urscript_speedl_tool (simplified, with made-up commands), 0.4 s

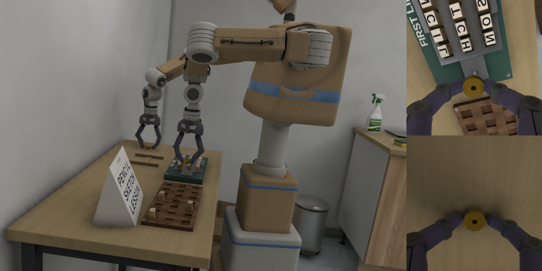R -203 425 1493, 0 100 0, 99 0 -11, 32, tips 0 -25 146, 0 24 147. L -17 367 1160, 0 100 0, 95 0 -31, 19, tips 0 17 145, 0 -18 145. Base. Camera 443, 2 23 97, 99 -11 0

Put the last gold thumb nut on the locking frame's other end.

right: speedl(in_tool([-0.001, -0.001, 0.001, 0.00, -0.01, -0.11]), a=5)
right: rq_move(237)
right: set_thumb([0.000, 0.014, -0.002])
right: set_index([0.000, -0.015, -0.004])
left: speedl(in_tool([0.000, 0.000, 0.000, 0.00, 0.00, 0.00]), a=5)
left: rq_move(246)
left: set_thumb([0.000, 0.000, 0.000])
left: set_index([0.000, 0.000, 0.000])
set_base([0.000, 0.000, 0.000])
